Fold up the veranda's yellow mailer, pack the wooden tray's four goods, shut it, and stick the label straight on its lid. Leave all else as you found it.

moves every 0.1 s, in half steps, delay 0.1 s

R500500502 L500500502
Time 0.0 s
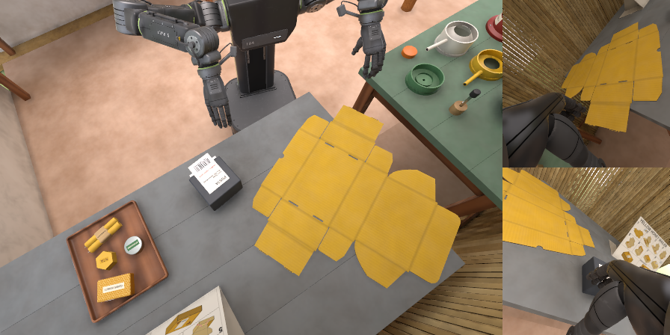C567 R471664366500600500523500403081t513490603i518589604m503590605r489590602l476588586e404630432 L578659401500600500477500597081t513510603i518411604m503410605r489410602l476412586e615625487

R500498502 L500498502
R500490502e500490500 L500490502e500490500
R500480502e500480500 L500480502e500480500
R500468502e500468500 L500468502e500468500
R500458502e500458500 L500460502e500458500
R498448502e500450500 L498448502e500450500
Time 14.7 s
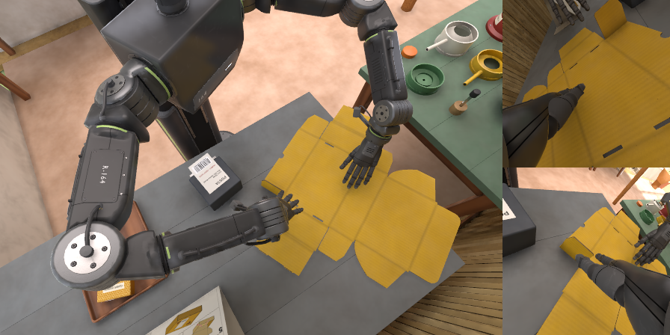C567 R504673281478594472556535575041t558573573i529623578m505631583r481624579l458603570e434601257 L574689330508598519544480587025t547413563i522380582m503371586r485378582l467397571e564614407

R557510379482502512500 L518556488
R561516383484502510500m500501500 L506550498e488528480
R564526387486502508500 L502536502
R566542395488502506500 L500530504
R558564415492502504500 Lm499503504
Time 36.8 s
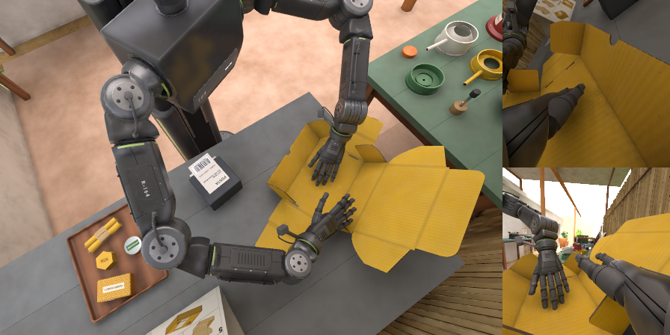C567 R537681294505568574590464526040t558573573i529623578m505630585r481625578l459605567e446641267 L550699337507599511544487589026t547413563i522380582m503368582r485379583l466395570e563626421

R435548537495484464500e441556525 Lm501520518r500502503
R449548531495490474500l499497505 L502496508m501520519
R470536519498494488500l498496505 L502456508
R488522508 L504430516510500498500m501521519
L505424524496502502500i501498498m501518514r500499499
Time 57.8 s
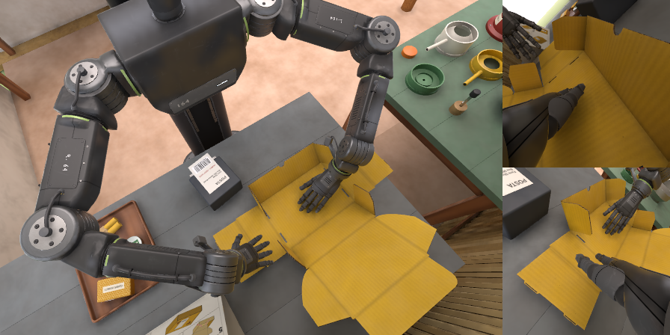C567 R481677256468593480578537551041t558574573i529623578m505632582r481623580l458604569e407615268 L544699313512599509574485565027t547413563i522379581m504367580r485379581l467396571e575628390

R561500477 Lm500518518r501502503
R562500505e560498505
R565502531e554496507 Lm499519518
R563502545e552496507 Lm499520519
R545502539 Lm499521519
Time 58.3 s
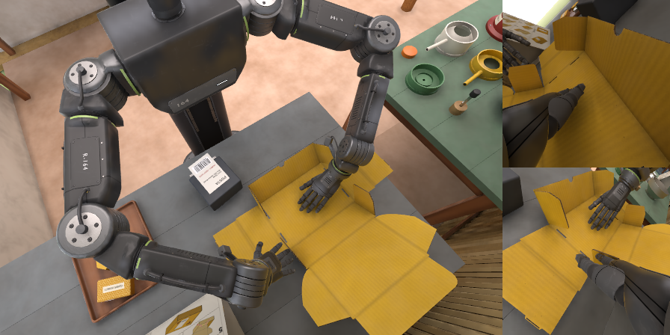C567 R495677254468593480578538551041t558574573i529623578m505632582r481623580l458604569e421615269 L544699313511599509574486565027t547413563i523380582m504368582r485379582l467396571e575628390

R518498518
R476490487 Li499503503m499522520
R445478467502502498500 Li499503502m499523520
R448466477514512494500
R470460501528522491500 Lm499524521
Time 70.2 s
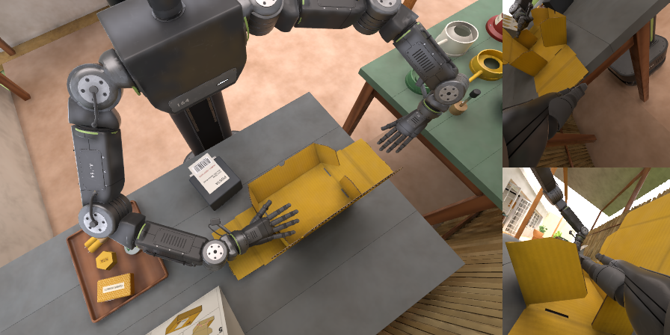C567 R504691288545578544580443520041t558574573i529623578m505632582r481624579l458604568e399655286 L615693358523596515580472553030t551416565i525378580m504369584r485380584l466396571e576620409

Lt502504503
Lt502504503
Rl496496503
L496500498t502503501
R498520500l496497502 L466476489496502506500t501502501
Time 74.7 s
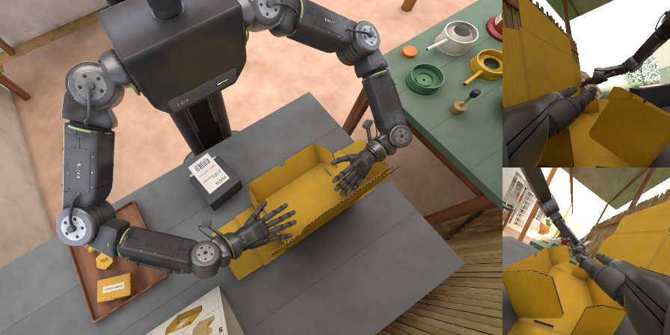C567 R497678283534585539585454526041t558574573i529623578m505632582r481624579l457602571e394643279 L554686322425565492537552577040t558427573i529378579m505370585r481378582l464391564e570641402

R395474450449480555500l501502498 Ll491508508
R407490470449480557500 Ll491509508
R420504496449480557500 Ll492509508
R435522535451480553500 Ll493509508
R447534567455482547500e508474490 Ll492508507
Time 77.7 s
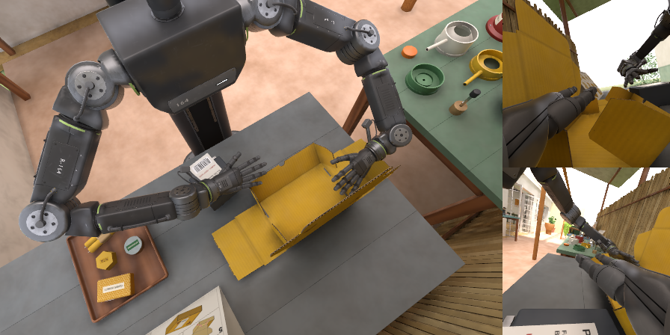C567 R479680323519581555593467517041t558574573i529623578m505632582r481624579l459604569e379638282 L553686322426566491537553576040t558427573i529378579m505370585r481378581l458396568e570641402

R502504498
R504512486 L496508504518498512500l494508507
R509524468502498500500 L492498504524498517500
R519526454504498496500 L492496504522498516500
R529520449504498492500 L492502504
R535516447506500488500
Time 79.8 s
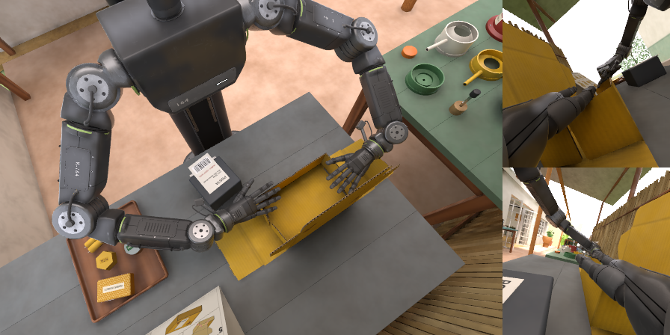C567 R490688306529575560587454516041t558574573i529623578m505632582r481624579l459604569e388649285 L555691321441578477550557565039t557425572i529378579m505370585r481377581l457396568e569641406

R502508498 Lt499501501l500502501
R502486492504500506500l497497503 Lt500501502l500502501
R502460482500500506500 Lt499502502l500502501
R493450464490500506500 Ll500502501
R477456445478498506500l501503498 Ll499502501
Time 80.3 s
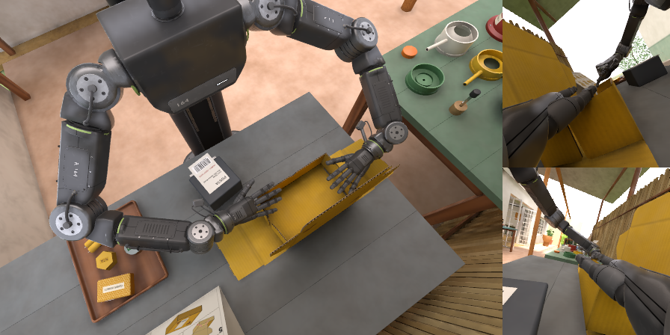C567 R490684304527576559588455517041t558574573i529623578m505632582r481624579l456600573e388648284 L555691321441578477550557565039t558425571i529378579m505370584r481377580l459395567e569641406

R461472433468496507500l502504496 Lt500502503l499502500
R454480427462494509500e472444481 Lt499502503l499502500
R448486425458492511500e470444485 Lt500503504l499502500
R446490423458492513500l501501499e470448489 Ll499502500
R440496419458490515500e472454493 Ll498502500
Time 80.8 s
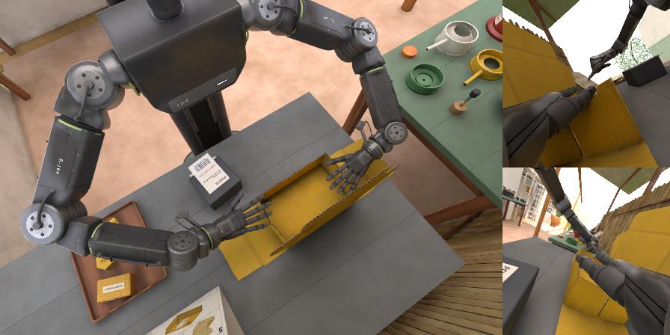C567 R481678288521590538589467530041t558574573i529623578m505632582r481624579l458603569e382637280 L555691321441578478550557565039t558425572i529378579m505370584r481377580l459394566e569642406

R434498415460490515500e474456495 Ll498502500
R428500408462488517500 Lt499503504l498502501
R424502406466484519500 Ll499502501
R420506406467484523500 Ll499502501
R418510408469484525500 Ll499502501
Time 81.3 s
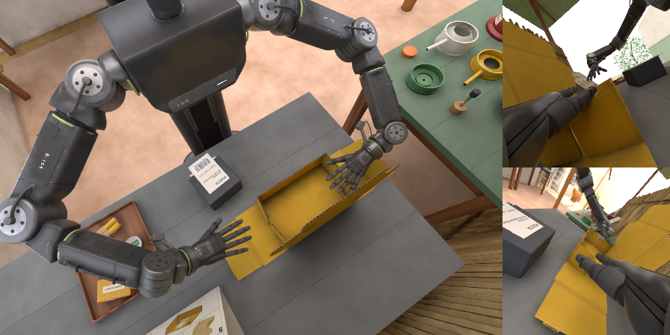C567 R465678268507599512589488545041t558574573i529623578m505632582r481624579l459604569e377628279 L555691321441578478550557566040t558426572i529378579m505370584r481377580l458394565e569642406

R418518414471486529500 Ll499502501
R422526424471488531500 Lt499504504l499502501
R433554443473492533500 Ll499502501
R447580459475496533500 Ll499502501
R466574477483500526500 L498516504t500504505l499502501
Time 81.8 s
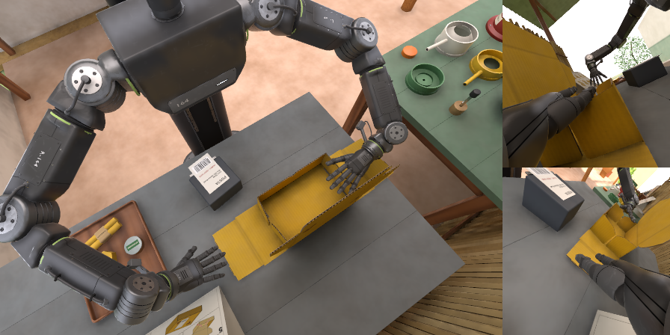C567 R448685251486599491584517552041t558574573i529623578m505632582r481624579l459604569e375625279 L555691321441578478550557566039t556425572i529378579m505369584r481377580l458394565e569641406

R484546490492500516500 Lt499503504l499502501
Lt500504505l499502501
Ll499502500
Ll499502500
Lt500504504l499502500
Lt500504504l499502500
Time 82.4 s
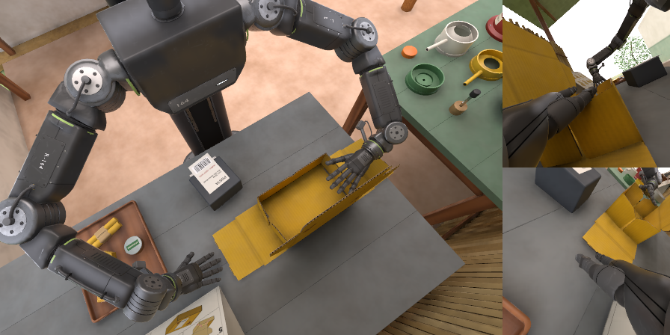C567 R444692248476596486582528551041t558574573i529623578m505632582r481624579l459604569e377627279 L555691321441578478550557566040t557426573i529378579m505369583r481377580l458394565e570641406

Ll499502500
R504502500 Ll499502500
Ll499502500
Ll499502500
Lt500505504l499502500
Ll500502500
Lt501505505
Lt500504505l500502501
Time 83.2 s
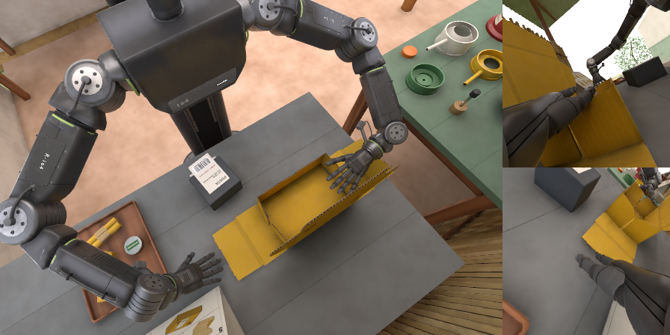C567 R444692248476596486582527551041t558574573i529623578m505632582r481624579l459604569e377627279 L555691321440577479550556566039t556425571i529378579m505369583r481377580l458394566e570641406

Lt500505505l499499498
Lt500506506l500501502
Ll500502504
L498510502502500502500l501502505
L496508502506500506500l501502505
L496508502508500506500t501506506
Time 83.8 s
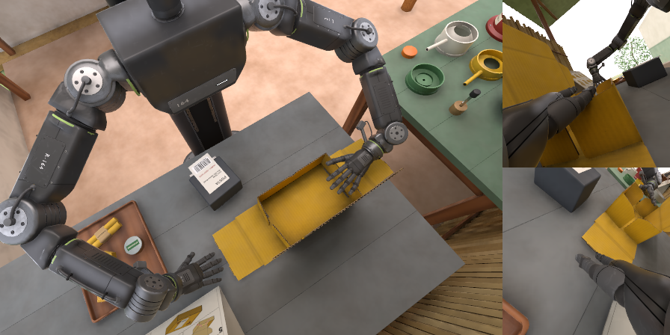C567 R444692248476596486582527551041t558574573i529623578m505632582r481624579l459604569e377627279 L555691321440577480549556567040t557426572i529378579m505369583r481377580l458394565e570642406

Ll499504505
L498510500l498505506
Lt500502502l498505506
Ll497505505
Lt500501501
R502504500 Lt499500501l496505505
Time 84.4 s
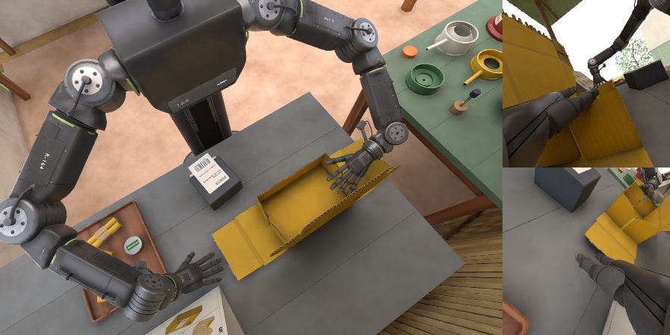C567 R444692248476596486582528551041t558574573i529623578m505632582r481624579l459604569e377627279 L554690321438576481548556568044t559429576i529378579m505369583r481377580l461395568e570641405

R506512504498500502500 Lt499500500
R512518506e508500496 Lt499499500l496504504
R518518510500500498500 Lt499499499
R520510510504500492500 Lt499499499
R518496510510500484500 L498512502508500504500t499499499l496506506
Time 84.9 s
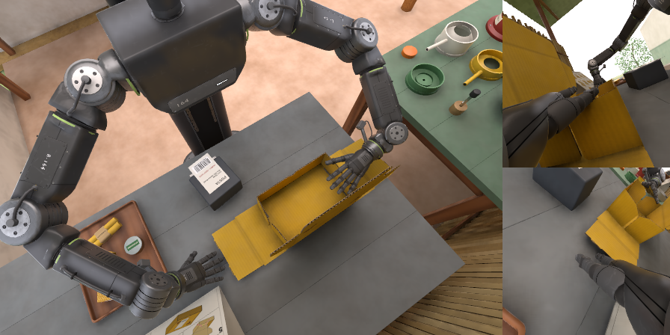C567 R446694249476596485581528551041t558574573i529623578m505632582r481624579l459604569e378627278 L554690321439577480548556567042t559428574i529378579m505369583r481377580l459395567e570641405

R514480508515500476500 Lt499499500
R514466508519500470500 L498510502510500506500
R520456510521500468500 Lt499499500l497506506
R534446519519500470500
R539446525517500474500 Ll497506506
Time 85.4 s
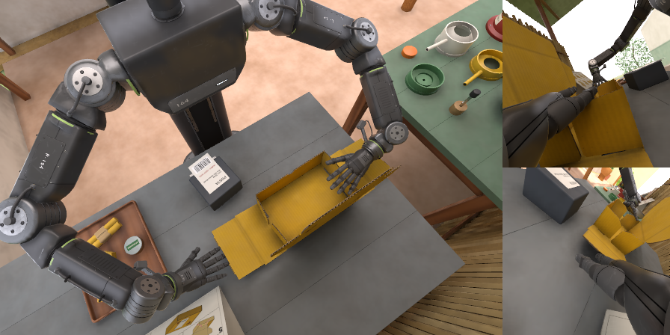C567 R450690252493600496584508553041t558574573i529623578m505632582r481624579l459604569e376628279 L554690321438576481548556568041t558427573i529378579m505369583r481377580l458395568e570641405

R532462519 Ll497506506
R516482510
hold
hold
R528476515504500492500 L498512502508502504500
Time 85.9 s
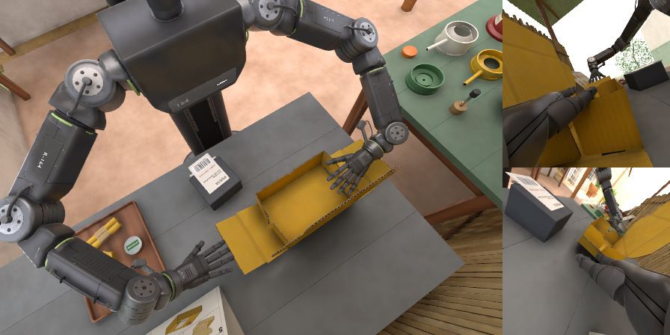C567 R455682255504600503585495553041t558574573i529623578m505631583r481624579l459604569e376627280 L554690321438576481548556568041t558426573i529378579m505369583r481377580l458396568e570641405

R555454531508500486500m500501498
R581442548508498484500
R591448556508498488500e534498483
R597462560508500490500m500503495e544502481
R599474560506500490500m500504493e550508481 Lt499500500
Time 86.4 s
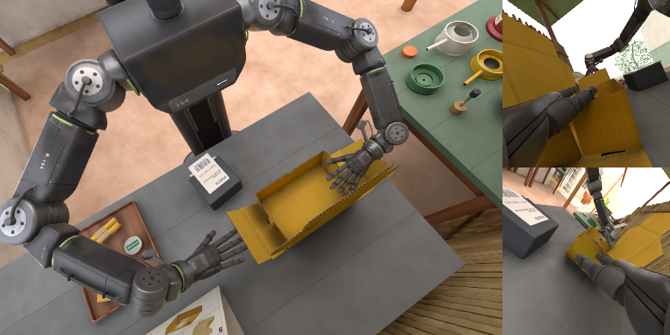C567 R467674262512599507584486553040t558574573i529623578m505630585r481624579l459604569e379628278 L554690321438576482548556568040t558426573i529378579m505369583r481377580l458397569e570641405

R599490562506500490500m500504493e556516483
R593498560m500505491 L498514502
R565504541502500496500m500505490 Ll498505504
R536504523m500506489 Lt498499501
Ll500504505
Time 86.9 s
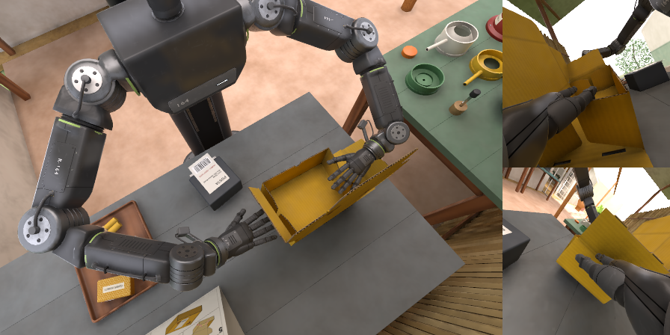C567 R487671275517598511583480552041t558574573i529623578m505632581r481624579l459604569e390630274 L555689321438576481547556568041t558426572i529378579m505369583r481377580l457397569e570641405

hold
Rm499499502 Lt499500501
Rm499498504 Ll501505507
Rm499497506
R500514500m500497506 Ll501506508
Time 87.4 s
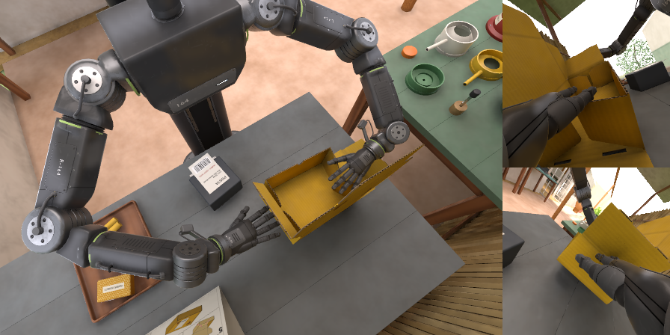C567 R488670276520597512582477552043t558574573i529623578m505636573r481624579l459604569e391631274 L555689321438576480547556568040t557426573i529378579m505369583r481377580l457395567e570641405

R494530496m500496507 Ll501507508
R486548492 Ll501507509
R478562488496500508500m499495508 Lt500501501l501506507
R472570483494500510500m499494509
R470570481494500512500m498494509
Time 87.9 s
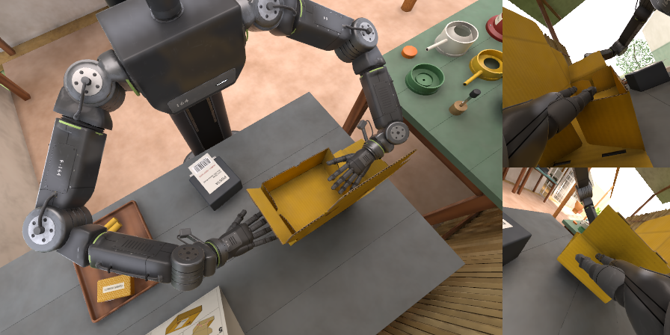C567 R485676274521597512582476551042t558574573i529623578m506635577r481624579l459604569e389633276 L554689321438576481547556568040t557426573i529378579m505369583r481377580l459396569e570641405

R466564477492500514500
R461552475492500514500 Ll498505504
R451536469492500514500
R443522465492500514500m499499501e476482501 L500516504506500504500
R441504461492500514500 L500516502504500502500l496505503
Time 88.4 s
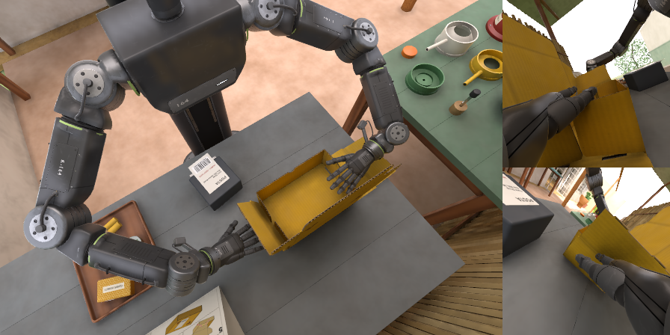C567 R477688269514599509584483552040t558574573i529623578m504630585r481624579l459604569e386635278 L554689321438576482548556568041t558426573i529378579m505369583r481377580l462397571e570641405

R441484463494500510500m500501498 L500516502502498502500t500501500l496504502
R451476469496500508500m501503496 Ll495504502e500498496
R470484481m501504495 L498514502504500502500t500501500l495504501
R488494492 L500514502506500502500t500501501l495503500
Lt501502502l495502499
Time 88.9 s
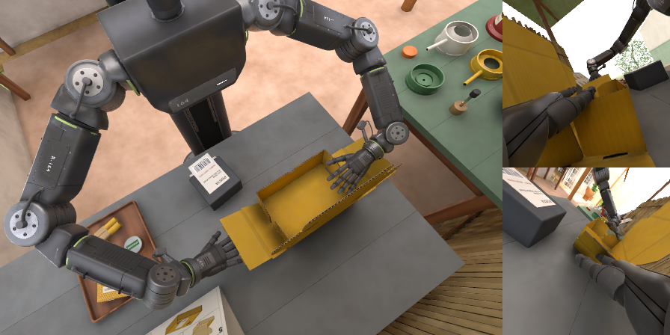C567 R466685262508600505585491553039t558574573i529623578m505629586r481624579l459604569e380630278 L554689321439576480549557567039t556425572i529378579m505369583r481377580l460398571e570641405

Lt502502502l495502498
Ll495501497
Rm500501499 Lt501502502l496500497
Ll498501499
Lt501503503l499501501
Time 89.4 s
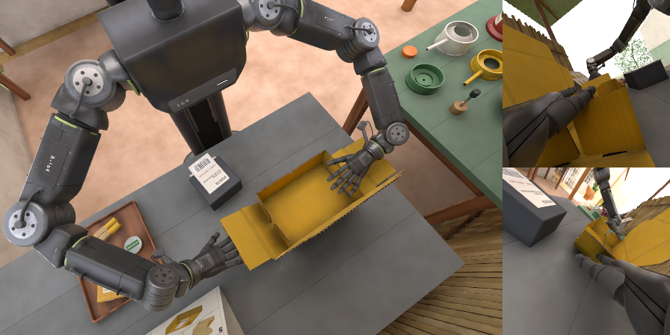C567 R465685261507600505585492553041t558574573i529623578m505631583r481624579l459604569e380630278 L555690321438576481548556567039t557425572i529378579m505369583r481377580l456397567e570641405

Rm500501499 Ll499501501
Ll499501502
R494498498m500501498 Lt501503503l500502503
R476492487500500502500 Ll501502504
R462486479498500502500m500500499 Lt501503502l501502505
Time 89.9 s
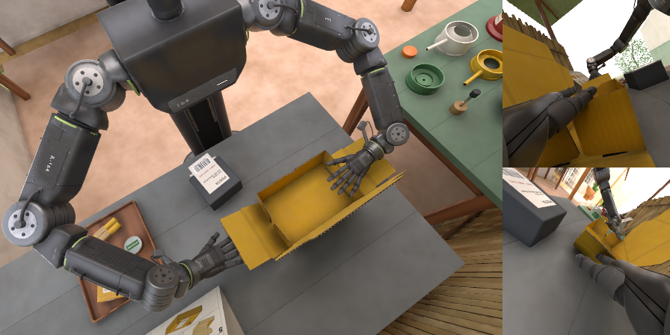C567 R465685261507600504585492553041t558574573i529623578m505631583r481624579l459604569e380630278 L555690321438576481548556568040t558426573i529378579m505369583r481377580l456395565e570641405

R462476479500500500500 Lt500502502l501503505
R478468490502500498500 Ll501503505
R510460508504500494500 Lt502503502l500504505
R541454527504500492500 Lt502503501
R567452541506500490500 Lt502503501l499503504
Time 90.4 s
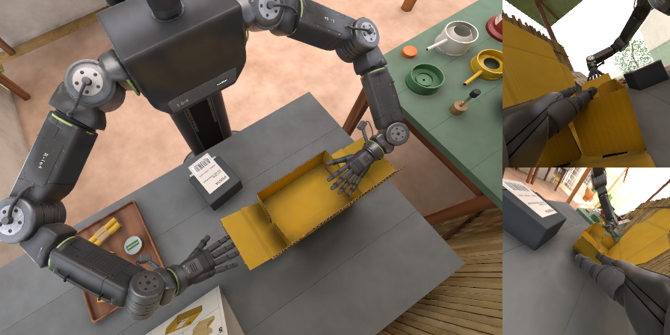C567 R461679259509599505584490553040t558574573i529623578m505629585r481624579l459604569e376627279 L555690321438576481548556567041t558426573i529378579m505369583r481377580l459396568e570641405

R583456552506500490500m500503495
R593468558506500490500m500504494e546506481
R597478560506500490500e556508479 Ll498504504
R599492562506500492500m500505493
R587500556504500494500 Ll497503503
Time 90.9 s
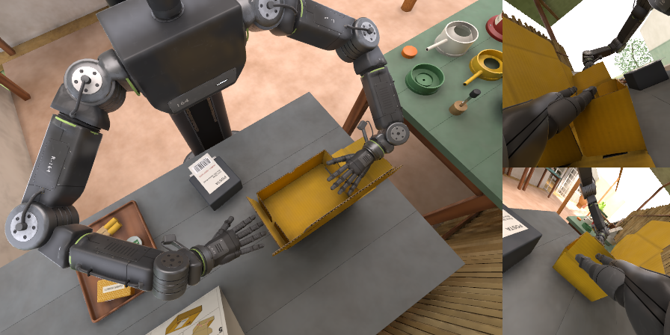C567 R480671271515598510584482552040t558574573i529623578m505631584r481624579l459604569e384628276 L555690321438576481548556567040t558426572i529378579m505369583r481377580l460396570e570641405

R557502537
R528502519m500501497
R508502506500500498500m500500498 Ll497504503
R502502502m500500499 Lt501503503
Rm500501497
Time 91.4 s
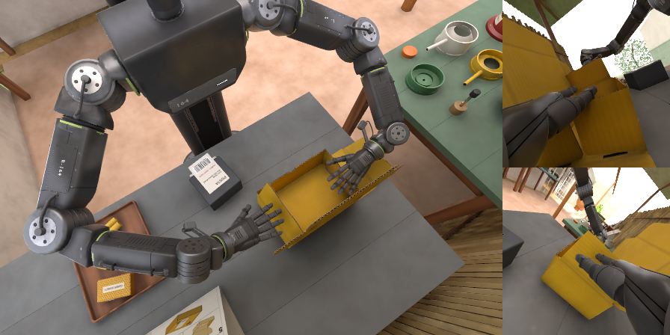C567 R489671277517598511583479551041t558574573i529623578m504632582r481624579l459604569e392630274 L555690321439576481549556567041t558427572i529378579m505369583r481377580l459396569e570641405

Rm500502495 Ll496502501
Rm500503494 Lt500502502
Rm500502498
Rt502497502i499498502m500501499
Rt505479513i496491511m500494506r500499501l500500501 Lt500502502
Rt493451528i492480519m500482516r503491509l503498504 Ll497502501
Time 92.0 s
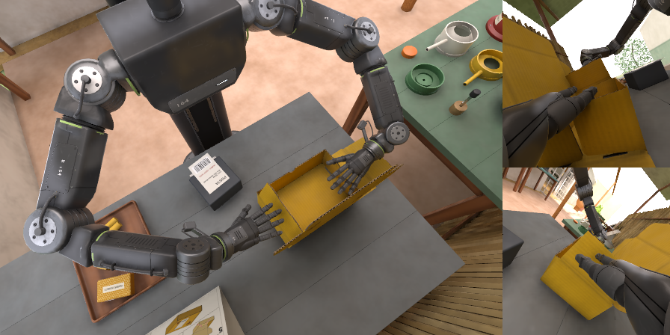C567 R489671277518598511583479552041t558573573i529622579m504632582r481624579l459604569e392631274 L555690321439576480549556567041t558427573i529378579m505369583r481377580l458396569e570641405

Rt466430529i490472521m499472519r506481516l509493510
Rt455440518i493479514m499471514r507474517l512487515
Rt462463505i496485508m499480508r505479511l512487513 Ll497502500
Rt480481497m500485503r503488505l509491507
Rt492491497m500489501r501493502
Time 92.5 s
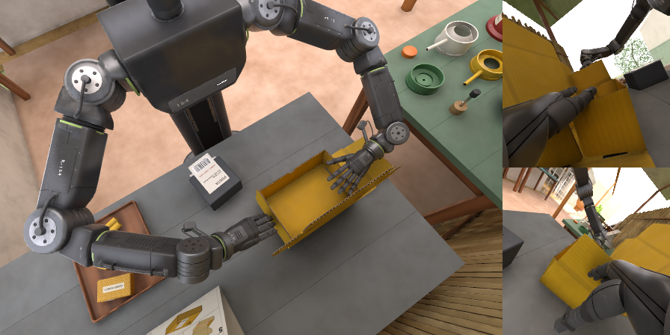C567 R489671277518598511583479552081t521499606i518593603m503597604r488597600l471592583e392631274 L555690321439577480549556567040t557426573i529378579m505369583r481377580l458396569e570641405

Rm500491500 Lt501503502
Rm500496500 Ll497502500
R514488510502500496500 L498514502504500502500t502503502l497501499
R531466529504498492500m500502501l500502499 L498514502502500500500l497501498
R551472541510498484500 L498514502500500500500l497500498
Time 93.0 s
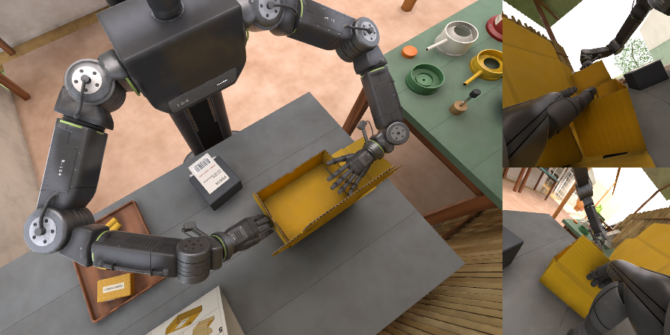C567 R489670277518598511583479551081t513490603i517589604m503584605r489590602l476586587e392631274 L555690321439577480549556567040t557426573i529378579m505369583r481377580l458396568e570641405

R563502545515500476500t499503501i500499500m500499500r500498500l500499500 Lt502503502l497500498
R563538543517500474500t500500501m500502499r500499500l500501500 Lt502503502l497500497
R557558537512500480500t500502501i501500500m500498499r500498500l500498501e536552515
R545560531t500503501i501499501r500497500 Ll498500497
R536554523498500502500t500502501i500497501m500499500r500499500l500501500 Ll498500497
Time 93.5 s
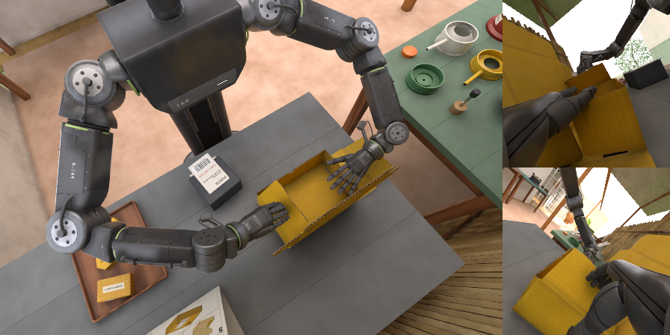C567 R502671286532592520578462549081t513490604i517587605m503583605r489588602l476587586e399638276 L554690321439577480549556567040t558426572i529378579m505369583r481377580l457395567e570641405

R524542517492500508500t500505500i500494500m500499500r500495500l500499501 Lt501504503
R516534512488500510500t500505500i500496500m500498500r500495500 Lt502504503l498500498
R512526510484500510500t500506500i500496499m500495500r500495500l500496502 Ll499500498
R508522510482502512500t500502500i500499500m500498500r500494500l500495502 Lt502505503l499500498
R506522508480502512500t500507502i500493501m500494501r500493500l501492503 Ll499500498
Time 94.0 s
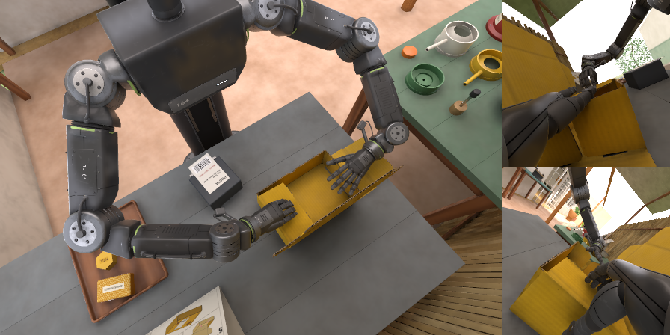C567 R507680289529594516579467551070t513498605i518581605m503581605r490581602l476584588e404640276 L555690321439577480549556567040t558426572i529378579m505369583r481377580l457394565e570641405

R502522504480502512500t500516501i500488500m500492500r500492500l501492503
R500524502482502512500t500509501i500492501m500494501l500494502 Ll499500499
R498524500482502512500t500500499i500497500m500498500r500497500 Lt502503503
R496524500482502512500t500497499i500497500m500499500r500497500l500497500 Lt502503503l499501499
R496524498482502512500t500498499 Lt502504503l498501499
